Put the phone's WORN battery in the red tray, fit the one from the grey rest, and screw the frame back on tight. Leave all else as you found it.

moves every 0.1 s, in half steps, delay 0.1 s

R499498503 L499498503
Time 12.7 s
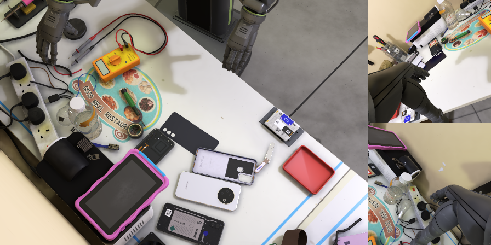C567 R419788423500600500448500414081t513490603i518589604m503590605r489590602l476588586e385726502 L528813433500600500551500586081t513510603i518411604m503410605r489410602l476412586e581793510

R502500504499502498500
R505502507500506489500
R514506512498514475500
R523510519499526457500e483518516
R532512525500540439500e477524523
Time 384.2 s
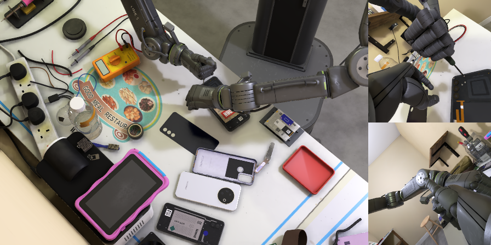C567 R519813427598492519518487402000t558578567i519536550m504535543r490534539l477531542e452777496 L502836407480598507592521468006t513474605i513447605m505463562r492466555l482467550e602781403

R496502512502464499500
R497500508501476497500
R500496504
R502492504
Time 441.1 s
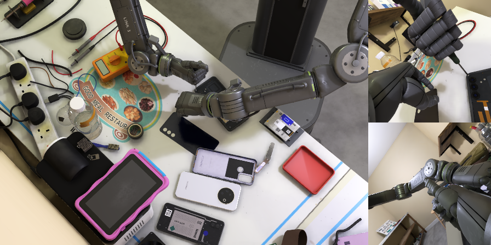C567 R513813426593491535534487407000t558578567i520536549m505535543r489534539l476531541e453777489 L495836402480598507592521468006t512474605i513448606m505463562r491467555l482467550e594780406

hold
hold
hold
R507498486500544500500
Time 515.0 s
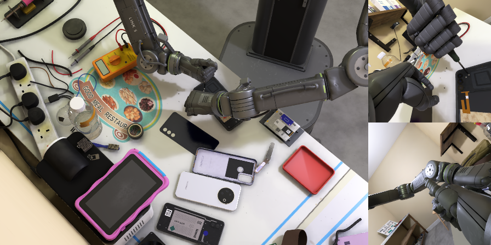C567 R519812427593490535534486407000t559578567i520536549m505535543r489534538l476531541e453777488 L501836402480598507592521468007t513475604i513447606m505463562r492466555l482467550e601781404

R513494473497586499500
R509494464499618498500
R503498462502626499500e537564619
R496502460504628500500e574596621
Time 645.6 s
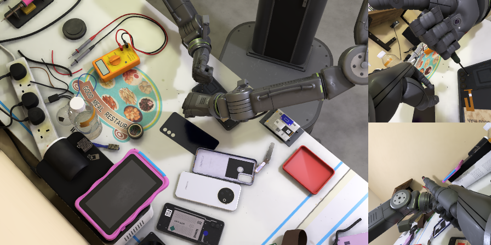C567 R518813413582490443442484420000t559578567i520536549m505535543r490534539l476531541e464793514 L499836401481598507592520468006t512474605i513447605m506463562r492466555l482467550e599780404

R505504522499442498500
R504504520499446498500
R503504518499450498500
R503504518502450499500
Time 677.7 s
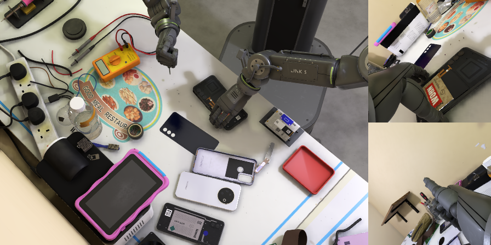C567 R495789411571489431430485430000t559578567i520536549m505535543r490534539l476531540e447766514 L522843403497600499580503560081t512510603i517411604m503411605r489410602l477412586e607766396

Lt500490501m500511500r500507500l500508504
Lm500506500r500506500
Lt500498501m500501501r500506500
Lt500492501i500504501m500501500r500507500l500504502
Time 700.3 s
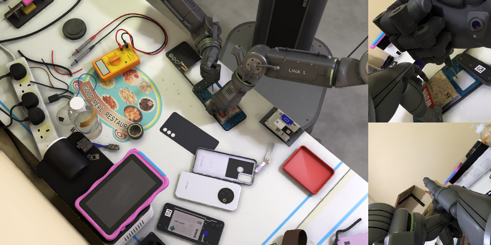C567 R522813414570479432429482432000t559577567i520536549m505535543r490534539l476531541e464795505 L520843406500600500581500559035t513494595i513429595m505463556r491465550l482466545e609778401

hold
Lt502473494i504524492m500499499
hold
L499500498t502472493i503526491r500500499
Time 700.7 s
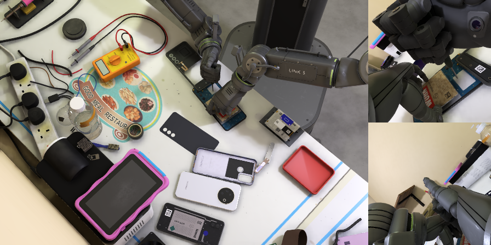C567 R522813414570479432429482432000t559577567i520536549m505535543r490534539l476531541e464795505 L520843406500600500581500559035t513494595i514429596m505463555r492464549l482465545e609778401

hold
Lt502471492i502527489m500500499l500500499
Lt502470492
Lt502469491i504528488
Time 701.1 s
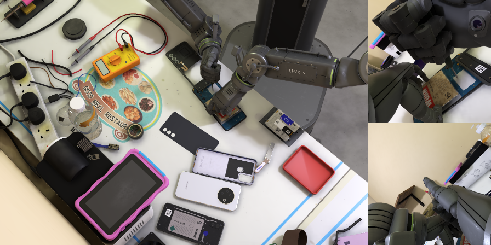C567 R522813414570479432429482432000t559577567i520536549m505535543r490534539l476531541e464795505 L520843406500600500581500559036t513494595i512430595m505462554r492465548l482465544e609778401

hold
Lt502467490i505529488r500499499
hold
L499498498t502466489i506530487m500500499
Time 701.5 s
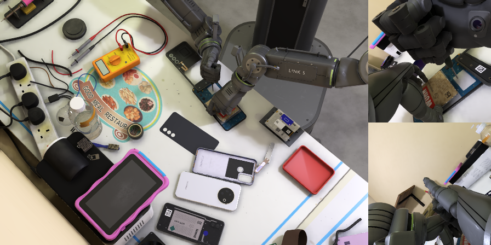C567 R522813414570479432429482432000t559577567i520536549m505535543r490534539l476531541e464795505 L520843406500600500581500559035t514494596i512430595m505462554r492464548l482465544e609778401

R498514501
hold
hold
L496498502
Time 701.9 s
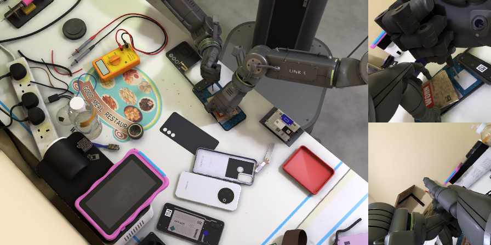C567 R522813414570479432429481432000t559577567i520536549m505535543r490534539l477531541e464795505 L520843406500600500580500559034t509493596i523430596m505462553r492464548l482465543e609778401

Lt508467488i495531485r500500499l500500499
hold
R499512503 Lt510469489i495529487
R499508503i499502498r500502500 Lt508474493i494524491
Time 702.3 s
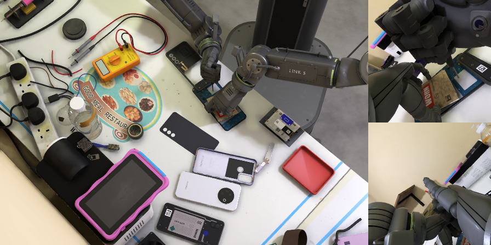C567 R522813414570479432429482432000t559577567i520536549m505535543r490534539l477531541e464795505 L520843406500600500580500559035t512493596i519430596m505462553r492464547l482465543e609778401

R497504503i499501498 Lt507478494i496520493
Rm500502501 Lt503481495i499516495
R498504501i500501498l500500499 Lt500483496i502514496
Lt498484497i501512497
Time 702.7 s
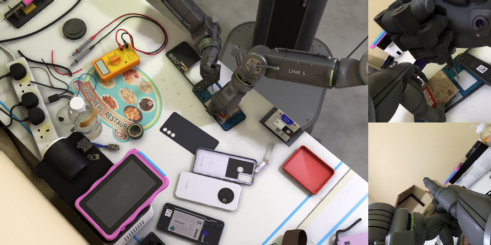C567 R522813414570478432429482432000t559577567i519536549m505535543r490534539l476531541e464795505 L519843406500600500581500559036t518494595i512430595m505462553r492464547l482465543e609778401

Rr500501500 Lt498486498
Lt498487498i501511498
Lt498488498
R501502502 L503496501i501510498
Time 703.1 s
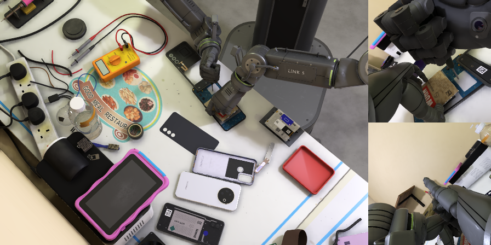C567 R522813414570478432429482432000t559577567i519536549m505534543r490534539l477530541e464795505 L519843406500600500581500559035t516494595i512429595m505462553r492464547l482465543e609778401

R501498502 L503490501t498489499
R499490503 L507478495500502500500
R496482506 L518468486500506500500
R489474509 L535464475500514500500e540460477
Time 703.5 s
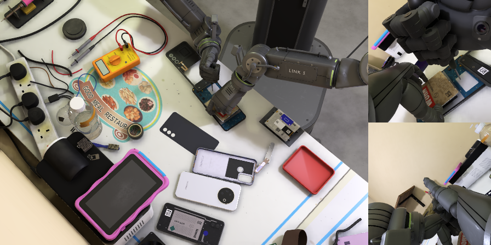C567 R521812414570477432429483432000t559578567i519536549m505534543r490534539l477530541e463794506 L520840405500600500581500558036t515494595i512429595m505462553r492464547l482465543e610776399

R482468514 L550468464500524500500e558450473
R471460519501500502500 L566476451500538500500i502511498e569438473
R456450525503500503500 L578488439500554500500t499490499
R446440531507500506500 L587494433502562499500
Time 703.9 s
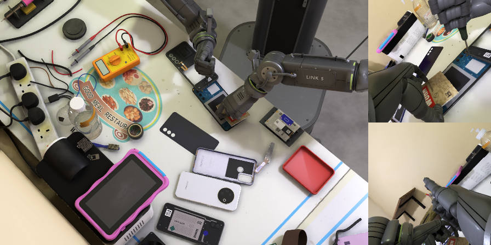C567 R516806417570478432429483432000t559578567i519536549m505534543r490534539l477530541e458788509 L530836397500600500592500540036t514494595i513429595m505462553r492464547l482465543e622767395

R439434534509500507500 L589498432502566499500
R437434535511500506500 L584496432501562502500e535408485
R439438534511500506500 L577496431499556503500e535452496
R442440533509500505500 L572496433499550503500e550506510
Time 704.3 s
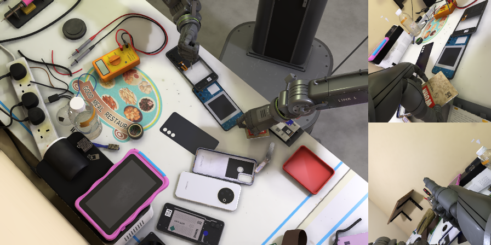C567 R505795423571485431429485431000t559578567i519536549m505534543r490534539l477530541e450770517 L544835385501600500600499504036t514494595i513429595m505462553r492464547l482465543e630752392

R458454524506500504500 L575498436500554500500
R478472514 L583498435501562502500
R493488505501500502500 L590498430501568502500
L592498429501570502500
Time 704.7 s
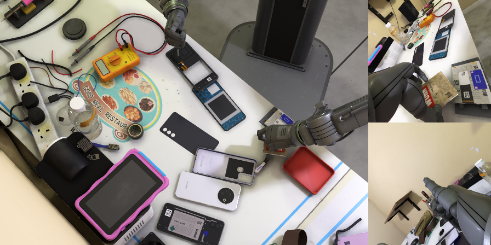C567 R499789426571489431430486430000t559578567i519536549m505534543r490534539l477530541e447760520 L558835373501600500595499470036t514494595i513429595m505462553r492464547l482465543e638760395

R501500502 L592500429501570502500
L592500429500570500500e451510492
L572500444500556500500t498490499e446500490
L543496467500534500500
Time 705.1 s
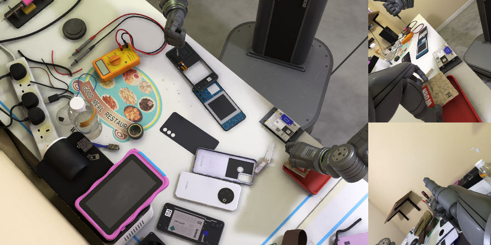C567 R499789426571489431430485430000t559578567i519536549m505534543r490534539l477530541e447760520 L573835361499600500576501436036t513494595i513429595m505462553r492464547l482465543e633763395

L517498489
hold
hold
hold
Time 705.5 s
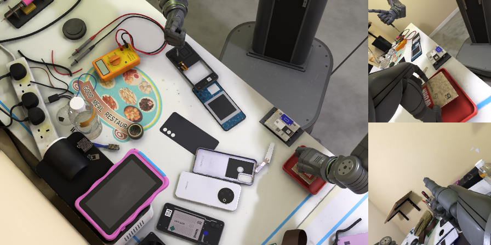C567 R499789426571489431430485430000t559578567i519536549m505534543r490534539l477530541e447760520 L575835359500600500572501431036t512494595i513429595m505462553r492464547l482465543e631763395

hold
hold
L502498504t501490499
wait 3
L505508502
L508518503
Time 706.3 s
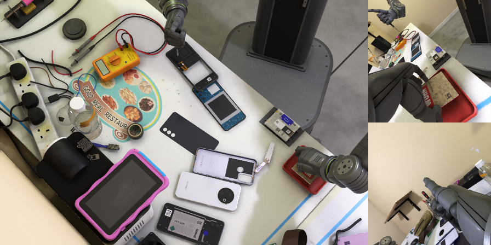C567 R499789426571489431430485430000t559578567i519536549m505534543r490534539l477530541e447760520 L575835359500600500572500431036t512494595i513429595m505462553r492464547l482465543e631763395

L508524503
L503522503
L503520501
L501518502
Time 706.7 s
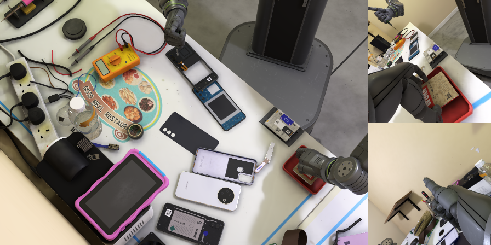C567 R499789426571489431430485430000t559578567i519536549m505534543r490534539l477530541e447760520 L576839359500600501572501431036t512494595i513429595m505462553r492464547l482465543e630765395

L503516501
L501512502
L501508502
L501506502
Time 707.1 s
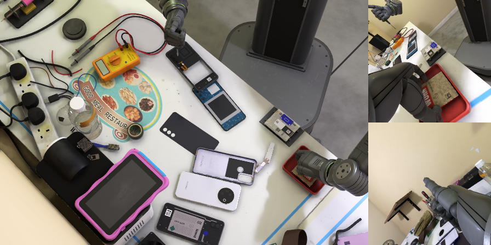C567 R499789426571489431430485430000t559578567i519536549m505534543r490534539l477530541e447760520 L576842359500600500572500431036t512494595i513429595m505462553r492464547l482465543e629767396

L502506504
L502506504
hold
L503502501
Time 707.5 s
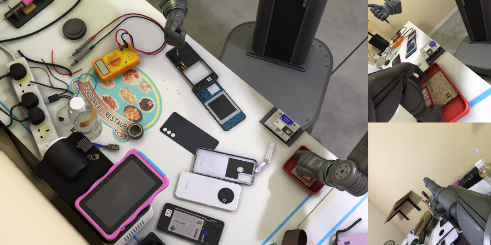C567 R499789426571489431430485430000t559578567i519536549m505534543r490534539l477530541e447760520 L576843360500600500572500431036t512494595i513429595m505462553r492464547l482465543e628768396

hold
hold
hold
Lt500495499i500505499
L501498502t499500500i500501500
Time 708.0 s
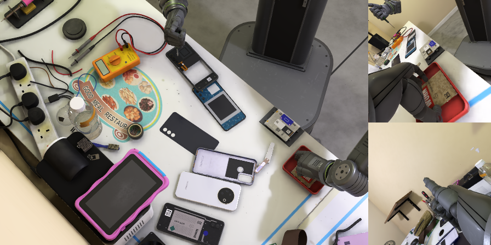C567 R499789426571489431430485430000t559578567i519536549m505534543r490534539l477530541e447760520 L576844359500600500572500431036t512494595i513429595m505462553r492464547l482465543e628768396

L501496502t500501501i500499501
L501494502t500502503i500498503
L501494502t500502504i500497504
L501492502t500505506i500494507m500501504r500501504l500500502
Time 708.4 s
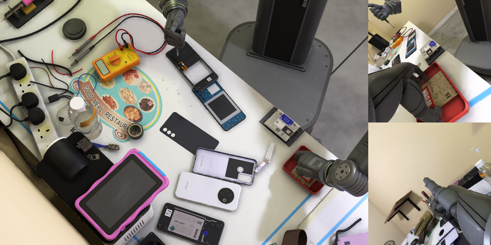C567 R499789426571489431430485430000t559578567i519536549m505534543r490534539l477530541e447760520 L576843359500600500572500431039t512496598i513426598m505462553r492464547l482465543e628768396

L501490502i500495505m500502506r500501503l500501503
L501488502i500497502m500501506r500502506l501502505
L501484502t500502500i500499500m500500505r500500503l500501503
L503480501t500501500r500500503
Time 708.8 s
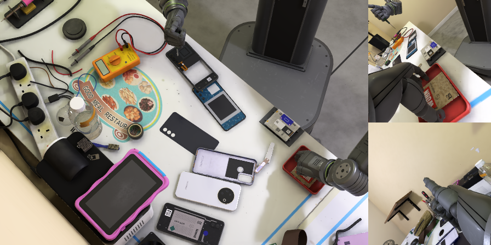C567 R499789426571489431430485430000t559578567i519536549m505534543r490534539l477530541e447760520 L576841359500600500572500431045t512500602i512421603m505464560r492466552l482467547e629767396

L503474501m500499502r500500502l500500501
L503474503
L502480504m500500501l501500501
Lr500500501l500500501
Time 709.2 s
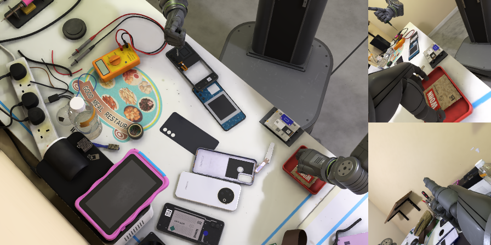C567 R499789426571489431430485430000t559578567i519536549m505534543r490534539l477530541e447760520 L576838360500600500572500431046t512500602i512421603m505463562r492466554l482467548e631765395

Ll500500501
Ll500500501
hold
Ll501500501
L501494502
L501488502
L496482510498492501500
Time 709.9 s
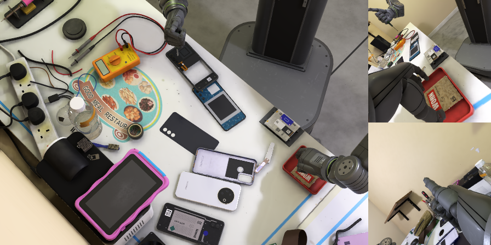C567 R499789426571489431430485430000t559578567i519536549m505534543r490534539l477530541e447760520 L576837360500600500572500431046t512500602i512421603m505464562r492466555l482467550e632764395

L487482531500478500500e543478504
L479484548500460500500
L476490558500442500500
L476494556500430500500
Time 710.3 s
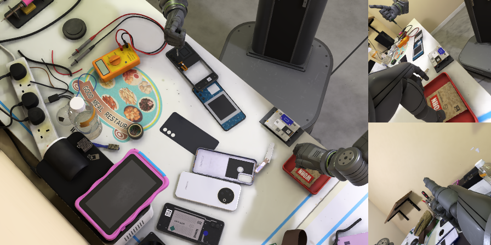C567 R499789426571489431430485430000t559578567i519536549m505534543r490534539l477530541e447760520 L573834365500600500582499443046t512500602i512421603m505464562r492466555l483467550e641760396

L477498553501422502500e561470516
L476500551501420502500
L478498551499422503500
L478498551501428502500
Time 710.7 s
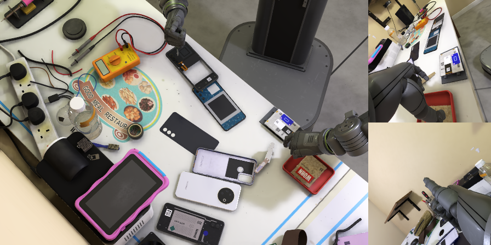C567 R499789426571489431430485430000t559578567i519536549m505534543r490534539l477530541e447760520 L569834373502600499599498485046t512500602i512421603m505464562r492466555l483467550e649754398

L480496550502434504500e504474498
L479496548503438503500
L478498546502436504500
L477498544499428503500
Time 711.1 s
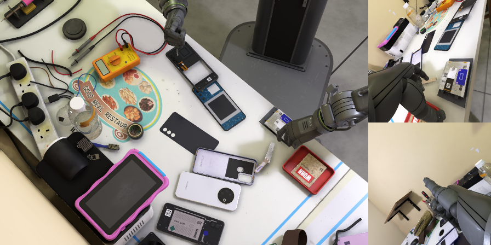C567 R499789426571489431430485430000t559578567i519536549m505534543r490534539l477530541e447760520 L566834382501600501597498523046t512500602i512421603m505464562r492466555l483467550e652754399

L476498545496422502500
L476496545496418502500
L480496535497434503500
L489496520499460503500
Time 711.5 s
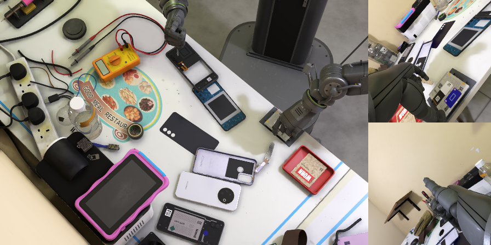C567 R499789426571489431430485430000t559578567i519536549m505534543r490534539l477530541e447760520 L562834390501600501577499563046t512500602i512421603m505464562r492466555l483467550e651767402

L497498508
hold
hold
hold
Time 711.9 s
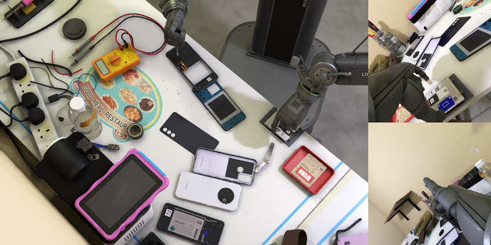C567 R499789426571489431430485430000t559578567i519536549m505534543r490534539l477530541e447760520 L560834391500600500569500572046t512500602i512421603m505464562r492466555l483467550e650769403

L501510502e494500496
L501522502
L501530502501500497500
L501530502
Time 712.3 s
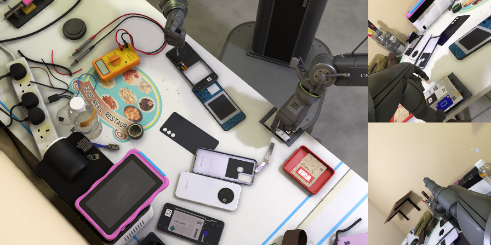C567 R499789426571489431430485430000t559578567i519536549m505534543r490534539l477530541e447760520 L560837391500600501569499572046t512500602i512421603m505464562r492466555l483467550e649770402

L501526502
L500522500500502500500
L501518502
L501514502
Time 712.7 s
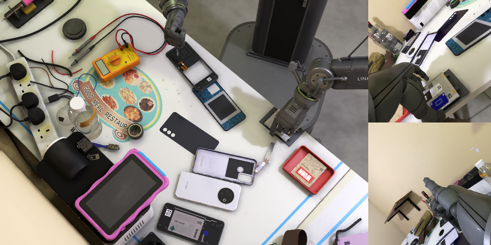C567 R499789426571489431430485430000t559578567i519536549m505534543r490534539l477530541e447760520 L560841391501600501570499571046t512500602i512421603m505464562r492466555l483467550e648772403

L503512501
hold
L503504501
hold
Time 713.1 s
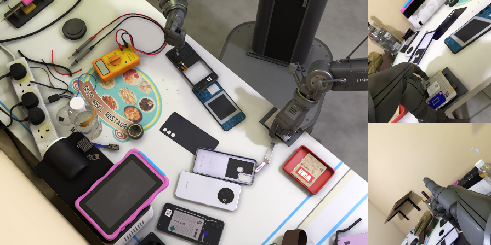C567 R499789426571489431430485430000t559578567i519536549m505534543r490534539l477530541e447760520 L560843391501600501570499571046t512500602i512421603m505464562r492466555l483467550e648773403

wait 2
Lt500499498i500502497
Lt500495494i500505494
Lt500495494i500504494
Lt500495494i500504494
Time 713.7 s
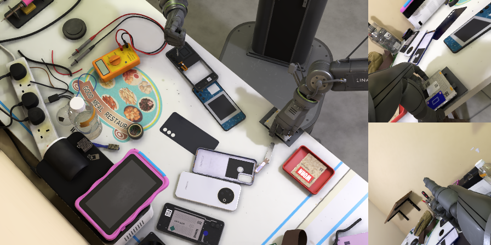C567 R499789426571489431430485430000t559578567i519536549m505534543r490534539l477530541e447760520 L560843391501600501570499571041t512497598i513425599m505464562r492466555l483467550e648773403

Lt500498501i500503501
Lt501496503i501507503m500500498r500500499l500500499
Lt500493503i501509503m500500497r500500497l500500498
hold
